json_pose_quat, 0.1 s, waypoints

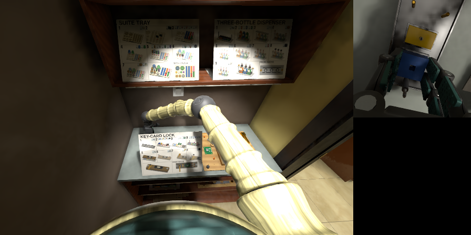R 822 189 39, 0 0 -100, -100 0 0, 43. Base. Camera 134 -4 845, 76 -3 -65, -5 -100 0
{"arm": {"position": [0.822, 0.189, 0.039], "rotation": [0.000, 0.708, -0.707, 0.000], "gripper": 0.043}, "base": [0.000, 0.000, 0.000]}

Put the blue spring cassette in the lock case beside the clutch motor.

{"arm": {"position": [0.822, 0.187, 0.035], "rotation": [-0.003, 0.708, -0.706, 0.000], "gripper": 0.034}}
